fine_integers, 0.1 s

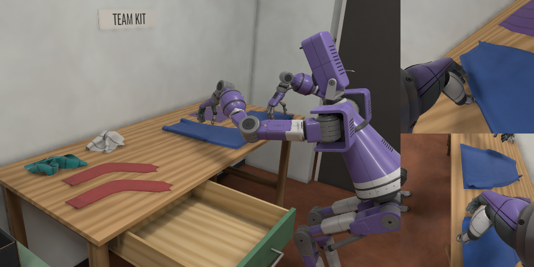R 484 -300 891, -20 -28 -94, 54 77 -34, 69, tips 15 5 125, 21 89 125, 4 89 126, -13 89 121. L 718 104 913, 0 0 -100, -100 1 0, 42, tips 15 -19 124, 21 -75 125, 4 -75 125, -13 -75 121. Base. Camera -217 1584 1491, 52 -78 -35, -83 -56 3
48407,-29987,89118,-9073,-28530,5045,6860,1477,522,12454,2111,8880,12548,442,8884,12562,-1282,8862,12135,71794,10392,91295,-22068,22328,-8,4157,1528,-1863,12417,2079,-7539,12524,387,-7501,12518,-1261,-7534,12142,0,0,0

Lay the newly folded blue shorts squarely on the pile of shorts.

49231,-29331,89314,-9471,-28443,4945,6700,1477,622,12454,2106,8830,12546,442,8684,12562,-1282,8662,12135,71780,10396,91276,-22069,22344,-13,4412,1528,-1663,12417,2079,-7739,12524,387,-7701,12518,-1261,-7734,12142,12,-19,1
